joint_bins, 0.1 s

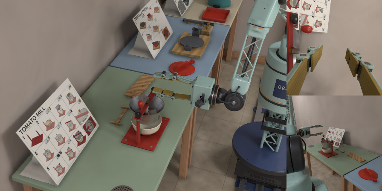R joints 17 52 109 -108 84 72, 740 -556 326, 3 -100 0, 0 0 100, 70. Torso joints 121. Base. Camera 2058 -108 1270, -75 -30 -59, -37 93 0

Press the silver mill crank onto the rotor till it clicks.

done
